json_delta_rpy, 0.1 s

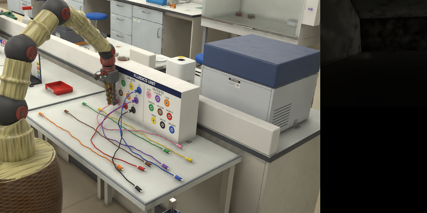R 655 206 75, 13 0 -99, 1 -100 0, 12. Base. Camera -499 -1369 889, 63 67 -39, 74 -67 4

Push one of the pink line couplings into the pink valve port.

{"arm": {"position": {"x": 1.7, "y": 0.6, "z": 1.3}, "grip": 0.00}}
